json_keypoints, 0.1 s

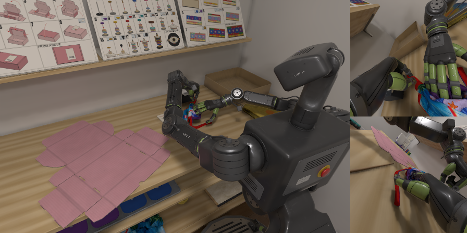R 547 -15 766, 14 41 -90, 14 89 43, 54, tips 75 64 95, 24 127 113, 4 140 114, -15 129 111, -33 116 94. L 648 1 847, 12 -18 -98, -35 91 -21, 0, tips 21 -42 124, 21 -56 125, 6 -38 67, -10 -38 58, -21 -38 55. Base. Camera -291 546 1466, 75 -34 -57, -40 -91 2
{"right": {"points": [529.8, -64.6, 874.1, 541.9, -48.5, 750.1, 552.5, 17.8, 782.0], "thumb": [74.8, 64.0, 95.2], "index": [23.7, 126.8, 113.1], "middle": [4.2, 139.6, 114.1], "ring": [-15.4, 128.7, 111.4], "little": [-33.0, 115.6, 93.5]}, "left": {"points": [633.0, 22.1, 964.3, 644.3, 9.9, 845.0, 651.4, -8.3, 849.2], "thumb": [21.0, -41.8, 123.6], "index": [20.9, -56.0, 125.3], "middle": [5.5, -38.2, 67.2], "ring": [-10.1, -37.6, 58.4], "little": [-21.2, -37.5, 54.8]}, "base": [0.0, 0.0, 0.000]}

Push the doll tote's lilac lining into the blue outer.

{"right": {"points": [529.8, -64.5, 874.1, 541.5, -50.7, 749.0, 552.8, 20.1, 783.0], "thumb": [75.9, 54.1, 98.9], "index": [23.3, 126.3, 113.6], "middle": [4.0, 139.3, 114.1], "ring": [-15.0, 128.3, 111.7], "little": [-33.1, 115.5, 93.6]}, "left": {"points": [633.0, 22.1, 964.2, 644.4, 10.0, 844.9, 651.4, -8.2, 849.1], "thumb": [21.6, -48.0, 121.6], "index": [20.6, -50.9, 123.8], "middle": [5.5, -38.2, 66.5], "ring": [-10.3, -37.5, 58.5], "little": [-20.1, -36.8, 55.5]}, "base": [-0.1, -0.1, 0.000]}
